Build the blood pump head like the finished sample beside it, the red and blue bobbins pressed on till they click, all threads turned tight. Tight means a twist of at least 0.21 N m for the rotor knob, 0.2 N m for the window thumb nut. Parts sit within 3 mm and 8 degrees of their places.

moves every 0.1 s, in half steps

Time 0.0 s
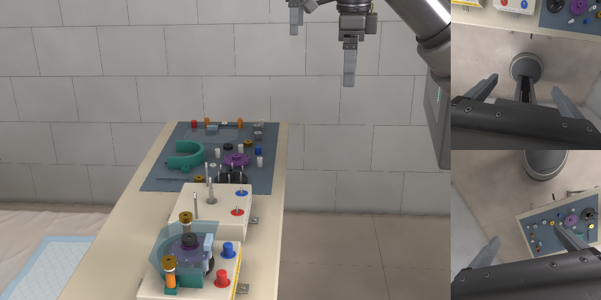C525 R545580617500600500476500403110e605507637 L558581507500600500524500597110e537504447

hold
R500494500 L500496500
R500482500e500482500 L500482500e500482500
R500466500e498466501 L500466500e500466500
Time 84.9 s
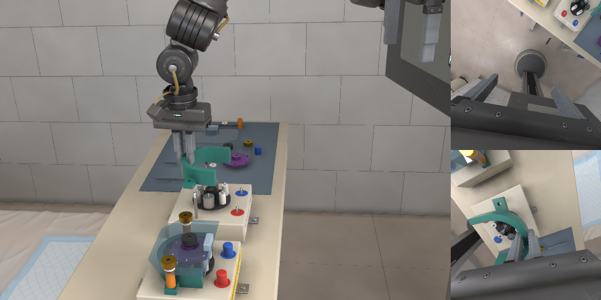C525 R473623503499600501403499526012e508527548 L570557463500600500483500599110e576477397

R499500480500476500500
R502500486500486500500
hold
hold
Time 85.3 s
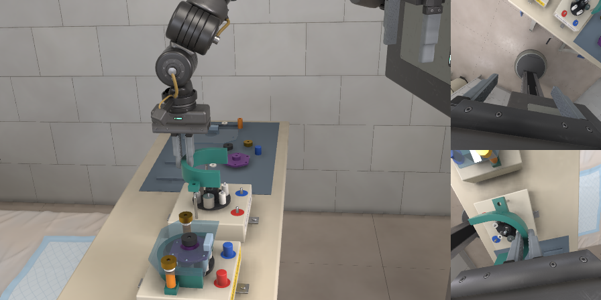C525 R473623500499600500401499515012e509527546 L570557463500600500483500599110e576477397

hold
R498500501500498500500
R500498500
R502500499
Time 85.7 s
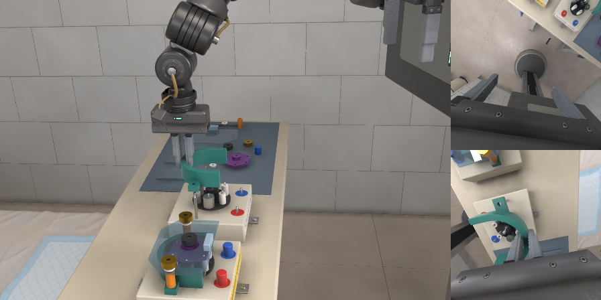C525 R473623501499600500401499514012e509527545 L570557463500600500483500599110e576477397

R502506499
R500510500
R500508500
R500506500e497512502
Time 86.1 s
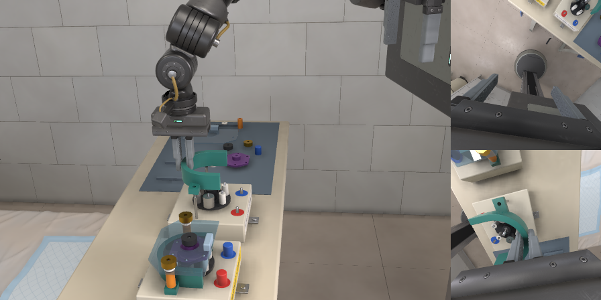C525 R473625500499600500401499514012e509528545 L570557463500600500483500599110e576477397

R501506502e495516504
R501506502e497512505
hold
hold
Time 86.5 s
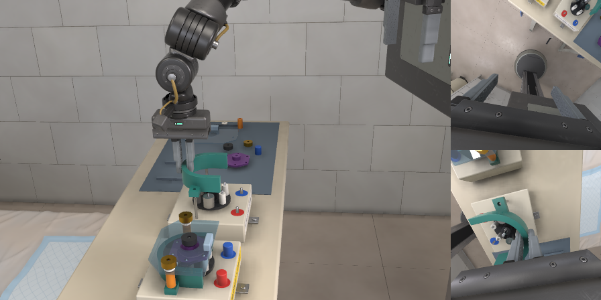C525 R473626500499600500401499514012e508531546 L570557463500600500483500599110e576477397

hold
R501506502
R502514499
R500512497
hold
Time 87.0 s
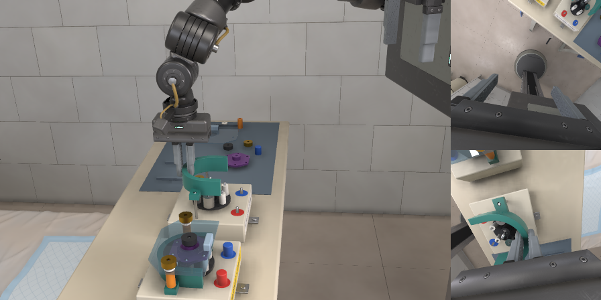C525 R473628500499600500401499514012e508532545 L570557463500600500483500599110e576477397

R498500501
R498500504
R502500503
R506500501
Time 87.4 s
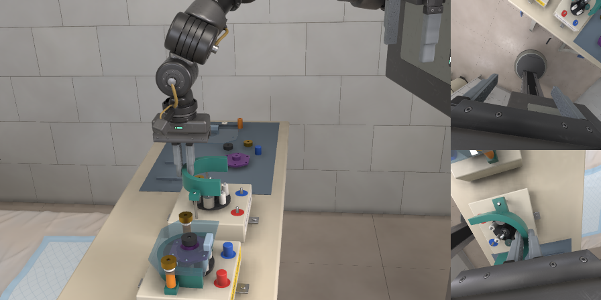C525 R473628501499600500401499514012e508532546 L570557463500600500483500599110e576477397

R503500500
R500500500
hold
R500500500
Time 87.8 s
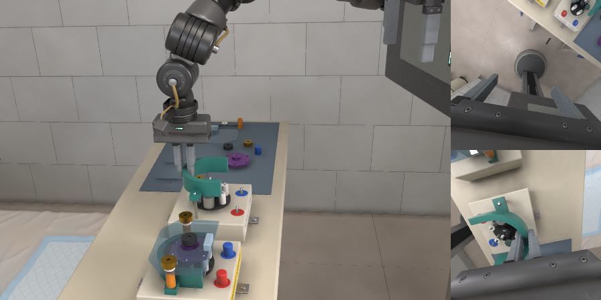C525 R473629500499600500401499514012e508532546 L570557463500600500483500599110e576477397

hold
hold
R500514500
R500530500
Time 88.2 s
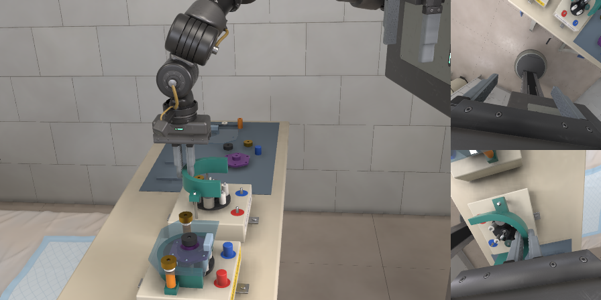C525 R473630501499600500401499514012e508533546 L570557463500600500483500599110e576477397

R500544500
R500546500
R500536500
R500524500500500500510
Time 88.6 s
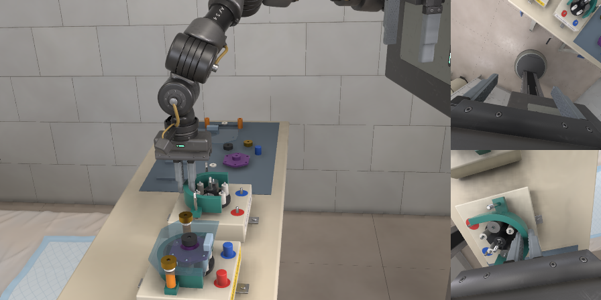C525 R473639500500600500401499514012e507540544 L570557463500600500483500599110e576477397

R500512500500500500504
hold
hold
hold
hold
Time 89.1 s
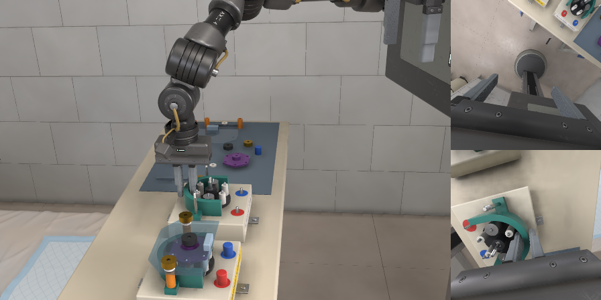C525 R473640500500600500401499514016e507541544 L570557463500600500483500599110e576477397

R501482502
R503464500
R501442502
R505430509500500500516
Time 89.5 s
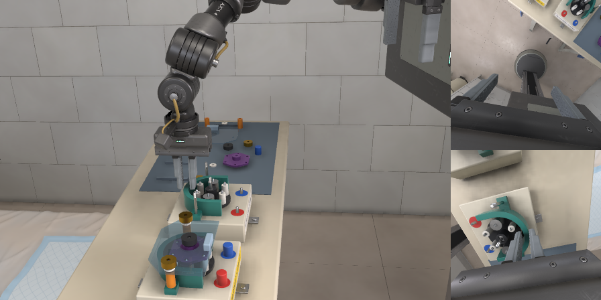C525 R473634501499600500401499514016e507536545 L570557463500600500483500599110e576477397

R516438536
R529458566
R537480588
R540496599
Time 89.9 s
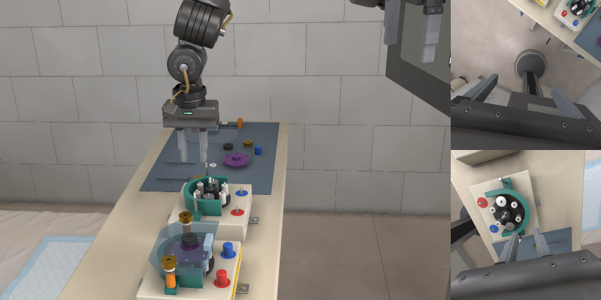C525 R478624512499600500401499514032e506526561 L570557463500600500483500599110e576477397

R541512597
R542524595
R538532590
R538540590
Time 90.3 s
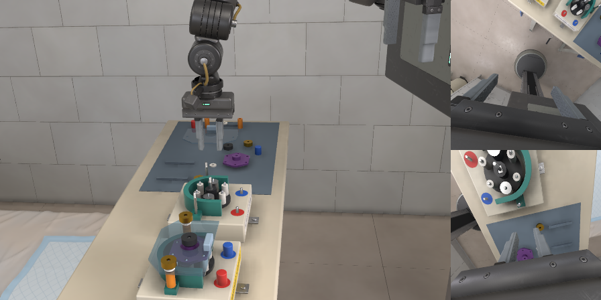C525 R486628533499600500401499514032e507527581 L570557463500600500483500599110e576477397

R538544590
R538542590e514538588
R538542590e519542592
R536540584e524548588
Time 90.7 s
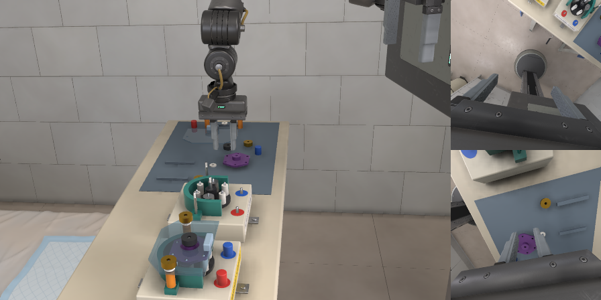C525 R494637551499600500401499514032e509534600 L570557463500600500483500599110e576477397

R531534572e525542577
R525526557e522526557
R517520540
R511514524
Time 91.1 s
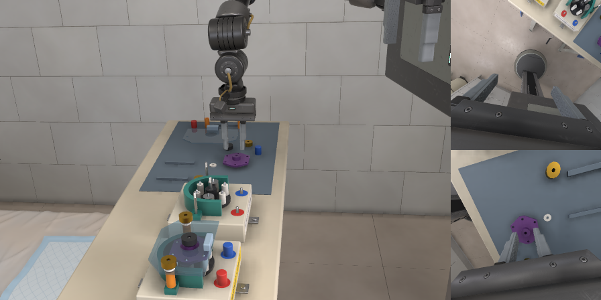C525 R499643564499600500401499514032e514540613 L570557463500600500483500599110e576477397

R507506512
hold
hold
R500500500
R500502500
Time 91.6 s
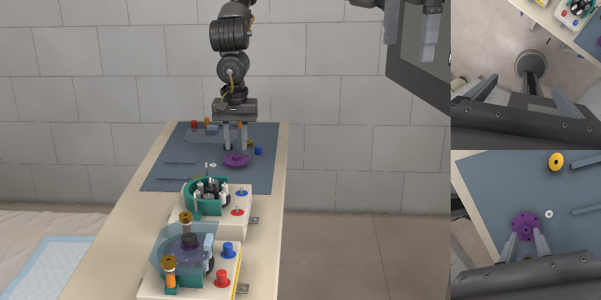C525 R500644566499600500401499514032e515541614 L570557463500600500483500599110e576477397

R500516500
R498532501e498530501
R498536501e498536501
R500530500e499534506
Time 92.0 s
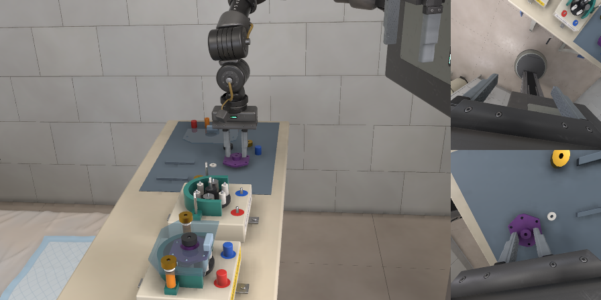C525 R500650566500600500401500514032e514546614 L570557463500600500483500599110e576477397

R500516500
hold
hold
R502500499500500500468
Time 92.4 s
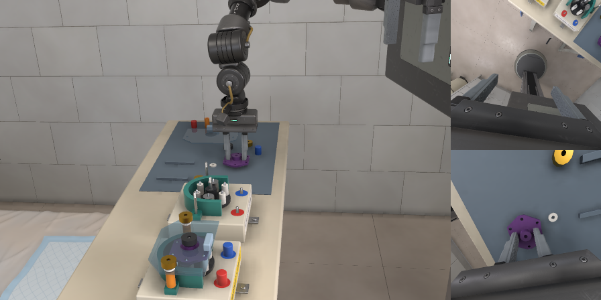C525 R500652566500600500401499514032e514548614 L570557463500600500483500599110e576477397

hold
hold
hold
hold
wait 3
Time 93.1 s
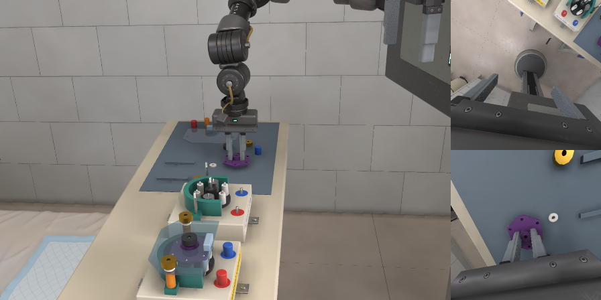C525 R500652566500600500401500514021e514548614 L570557463500600500483500599110e576477397

R499484496
R497466487
R492456468
R488452446
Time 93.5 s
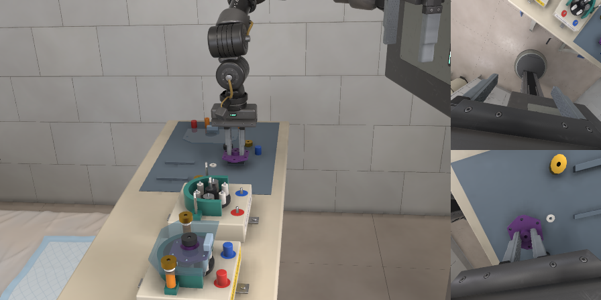C525 R499646563499600500401499514021e514545613 L570557463500600500483500599110e576477397

R485450423
R481450411
R480450406
R480448406
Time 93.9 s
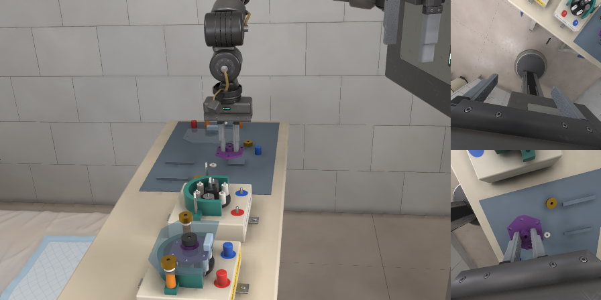C525 R496636545500600501401500514021e508539598 L570557463500600500483500599110e576477397

R481448408498502501500e484464418
R481450408e488464417
R479460402
R479474399
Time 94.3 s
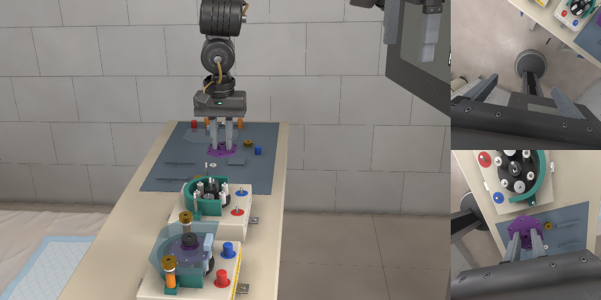C525 R491626526499600500401499515021e505532580 L570557463500600500483500599110e576477397

R479488399
R480496404
R483504417500502500500
R485506436
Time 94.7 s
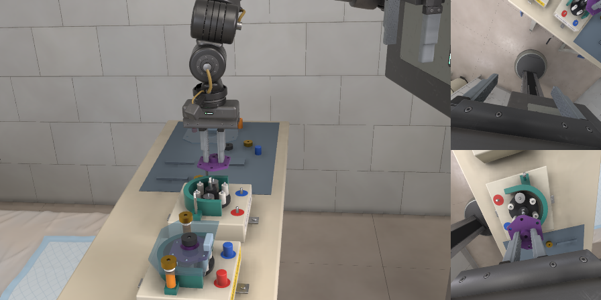C525 R487624506500600500401500516021e505533560 L570557463500600500483500599110e576477397

R490508455
R493508472
hold
hold
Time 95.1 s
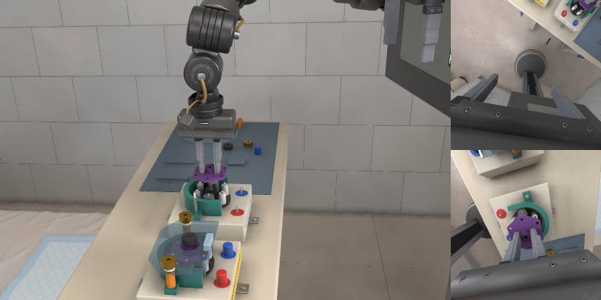C525 R486626499500600500401500516021e506535552 L570557463500600500483500599110e576477397

R500500500
hold
hold
R500504500500498500500
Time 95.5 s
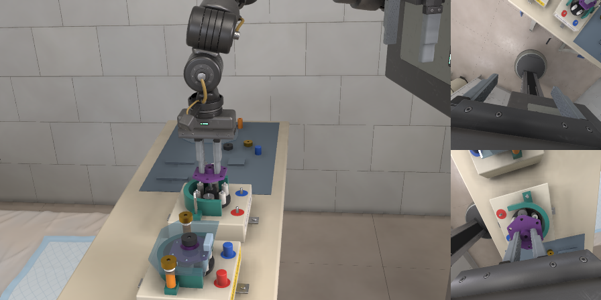C525 R486626498500600500401500516021e506535552 L570557463500600500483500599110e576477397

R500508500500496500500
R500510500
R500508500
R500508500
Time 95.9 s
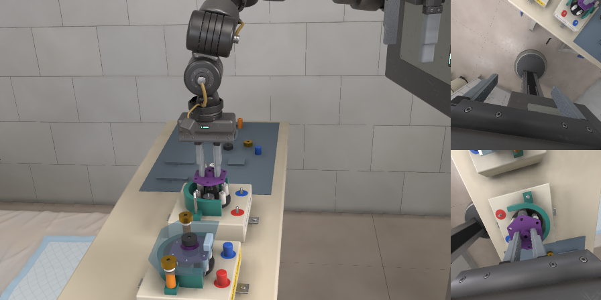C525 R486628498500600500401500514021e506536552 L570557463500600500483500599110e576477397

R501506502
R501504502
hold
R500500500
hold
R500502500
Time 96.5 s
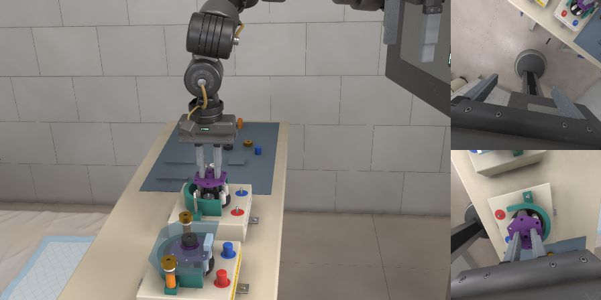C525 R486629499500600500401500514021e506537552 L570557463500600500483500599110e576477397

R500508500
R500514500
R499512498
hold
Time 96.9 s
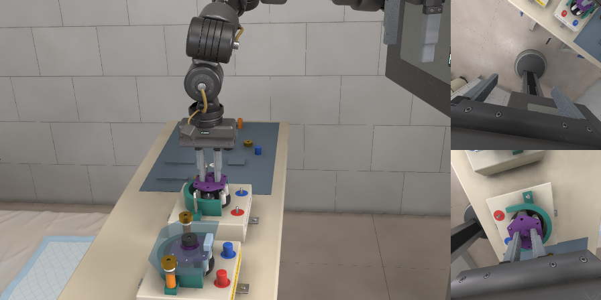C525 R486631498500600500401500514021e506538551 L570557463500600500483500599110e576477397

R498500501
R498500504
R501500504
R504500502
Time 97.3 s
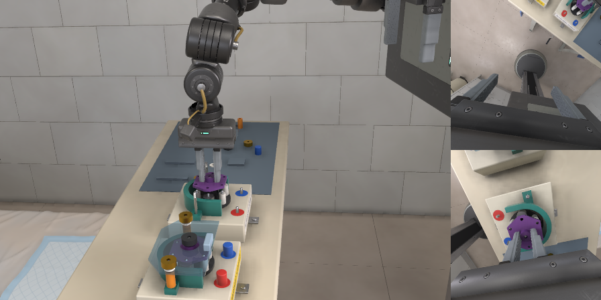C525 R485631499500600500401500514021e506538552 L570557463500600500483500599110e576477397

R503504500
R499506498
R498506497
R499502496
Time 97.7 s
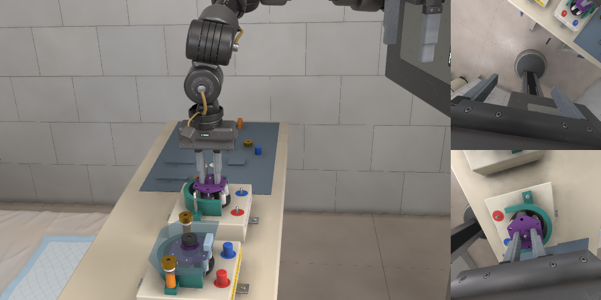C525 R485632498500600500401500514021e506539551 L570557463500600500483500599110e576477397

R498500501
R498500504
R501502504
R504502502
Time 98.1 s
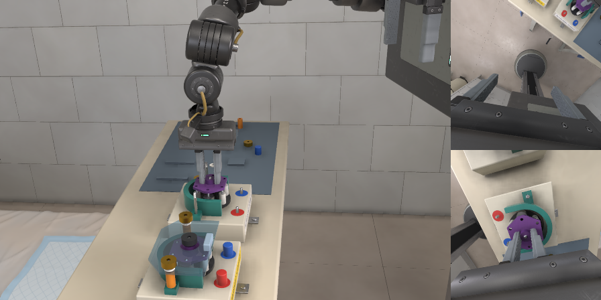C525 R486632499500600500401500514021e506539552 L570557463500600500483500599110e576477397

R503502500
R499502498
hold
hold
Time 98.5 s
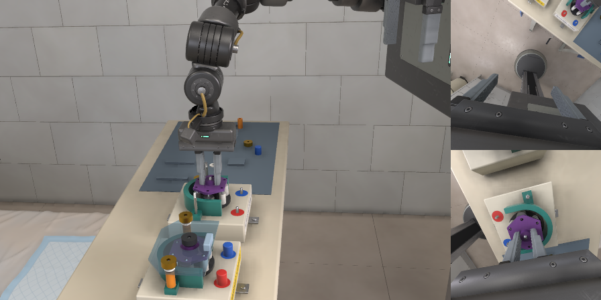C525 R485633499500600500401500514021e506539551 L570557463500600500483500599110e576477397

hold
R500502500
R500506500
R501508502
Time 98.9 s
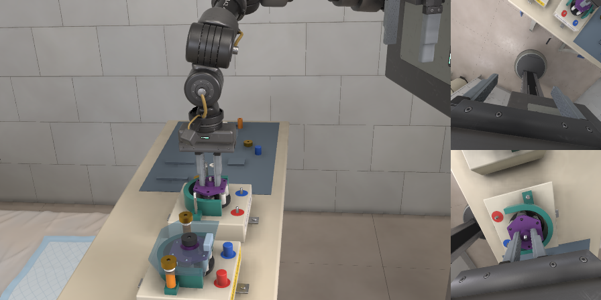C525 R485634499500600500401500514021e506540551 L570557463500600500483500599110e576477397

R500508500500500500510
R500506500500500500509
R500502500
hold
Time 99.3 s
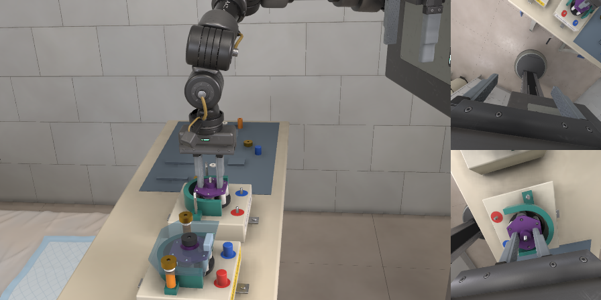C525 R486635499500600500401500514030e506541551 L570557463500600500483500599110e576477397

hold
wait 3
R501482504
R501466512500500500494
R505462539
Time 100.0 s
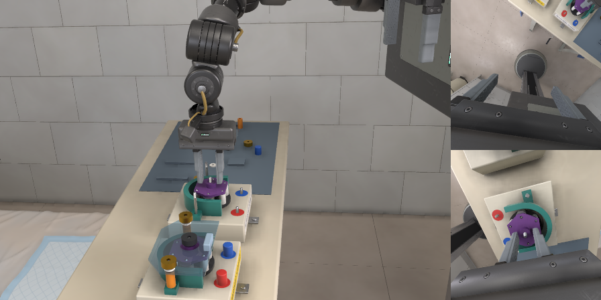C525 R485631500500600500401500514030e506538553 L570557463500600500483500599110e576477397

R512472570
R514482598
R517494609e499484605
R518504616e505490606
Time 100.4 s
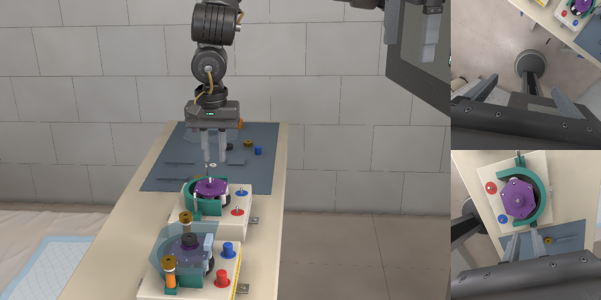C525 R488627515499600500401499514024e504534572 L570557463500600500483500599110e576477397

R518512613
R518518613
R518518610
R517518612
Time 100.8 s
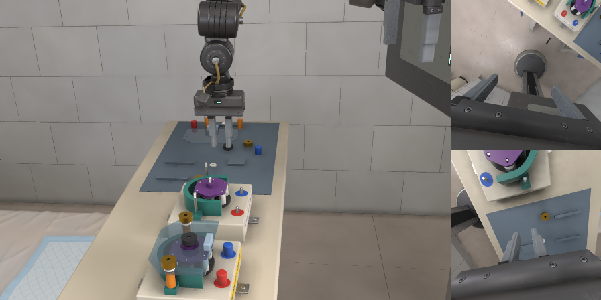C525 R492630541499600500401499514024e508535594 L570557463500600500483500599110e576477397

R517520614
R517518612
R518518613e546504594
R518518613
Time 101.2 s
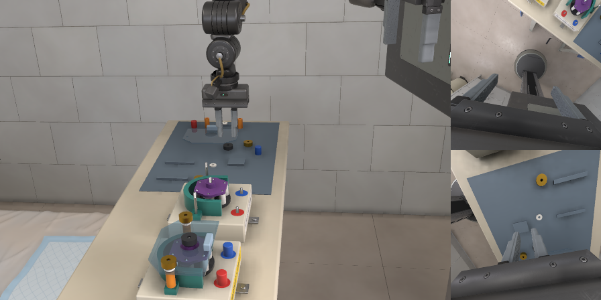C525 R495634566500600500401500514024e516537616 L570557463500600500483500599110e576477397

R517518612
R517518612
R518518613
R518518613
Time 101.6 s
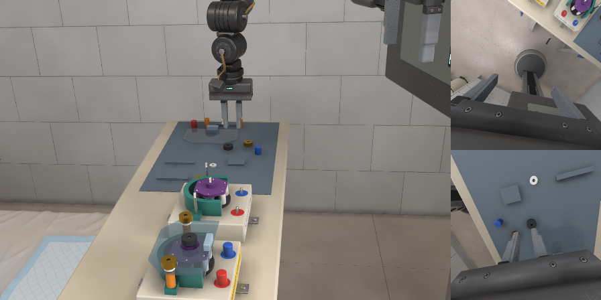C525 R499638589500600500401500514024e529540634 L570557463500600500483500599110e576477397

R517518612
R516518610
R517518609
R516516594
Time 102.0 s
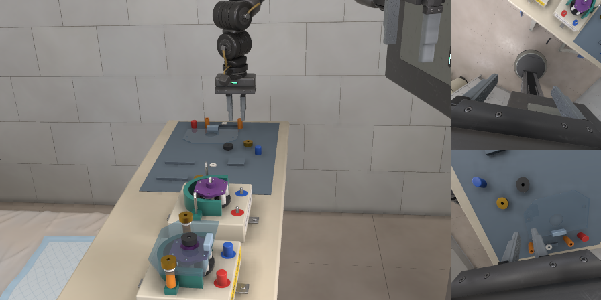C525 R502642613500600500401500514024e543544647 L570557463500600500483500599110e576477397

R514512578
R508508555
R504506535
R501502517
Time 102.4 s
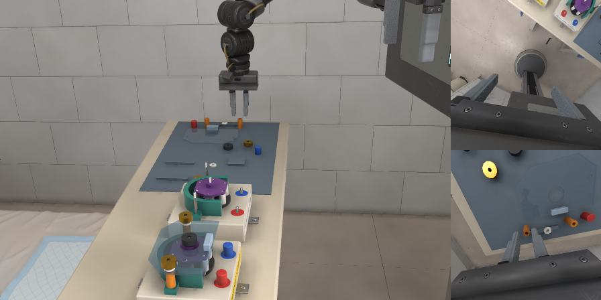C525 R504644626500600500401500514024e551546652 L570557463500600500483500599110e576477397

R501500504
hold
R500500500
R500502500
R500514500
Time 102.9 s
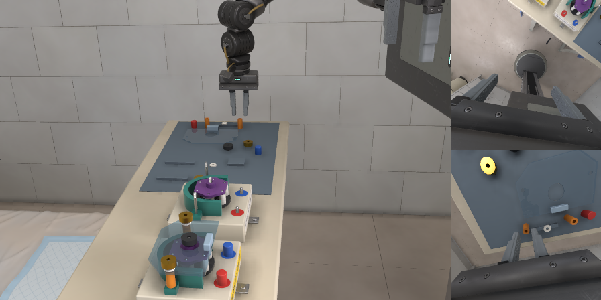C525 R504644626500600500401500514024e551546652 L570557463500600500483500599110e576477397

R499528498e496520498 Le500498500
R499530498
R500526500
R500514500
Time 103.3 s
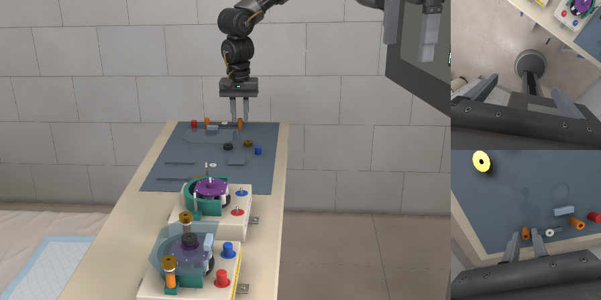C525 R504650626500600500401500514024e550549652 L570557463500600500483500599110e576477397

hold
hold
R499498498500500500476
hold
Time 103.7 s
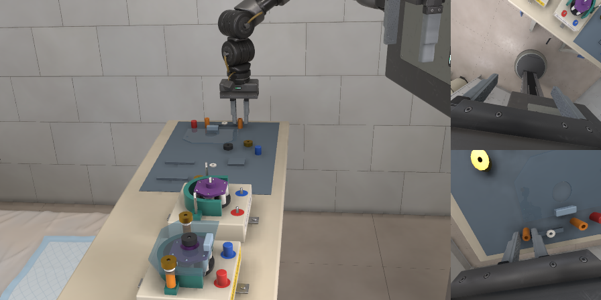C525 R504651626500600500401500514024e550550651 L570557463500600500483500599110e576477397

hold
hold
hold
hold
hold
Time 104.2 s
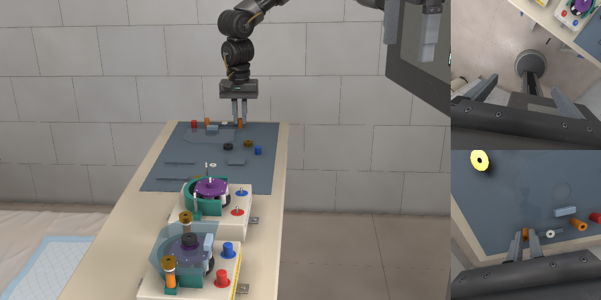C525 R504651626500600500401500514014e550550651 L570557463500600500483500599110e576477397

hold
R500482497
R499466488
R493464462500498500500
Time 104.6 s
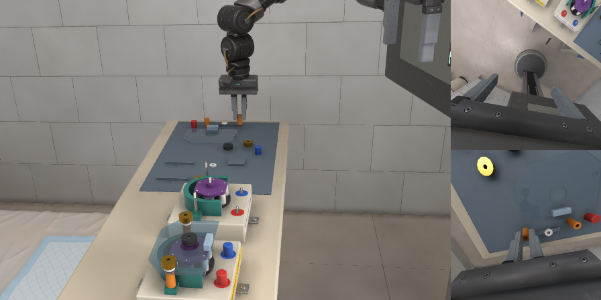C525 R504646625500600500401500514014e550548652 L570557463500600500483500599110e576477397

R487470432500494500500
R481472408500492500500
R479476396500492500500
R478478392500494500500
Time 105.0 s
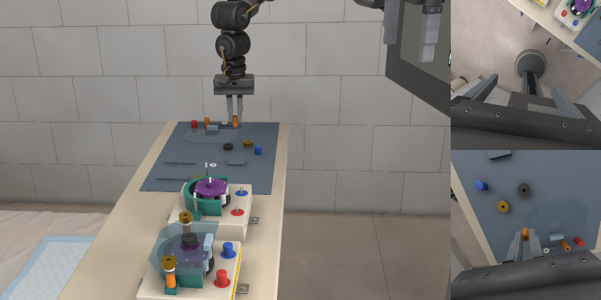C525 R500641605499600500400499509014e541546645 L570557463500600500483500599110e576477397

R481478392500494500500e429482436
R480476391500492500500
R478476392500492500500
R478476392499492498500
